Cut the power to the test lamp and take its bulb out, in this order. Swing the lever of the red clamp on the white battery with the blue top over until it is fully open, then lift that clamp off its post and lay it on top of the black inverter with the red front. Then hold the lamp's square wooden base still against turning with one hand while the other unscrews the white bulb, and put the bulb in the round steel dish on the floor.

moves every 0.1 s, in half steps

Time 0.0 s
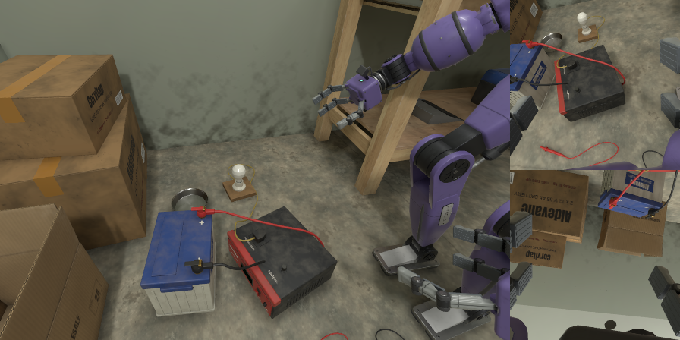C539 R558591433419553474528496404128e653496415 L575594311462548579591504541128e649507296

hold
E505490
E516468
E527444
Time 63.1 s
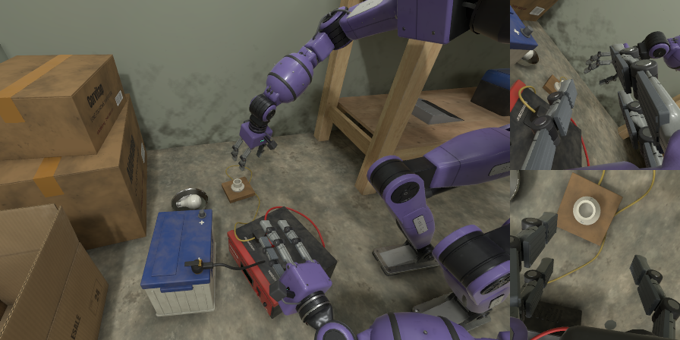C539 R497649455483596522581501559090e565537473 L512627345459500591538409517046e614595274

done
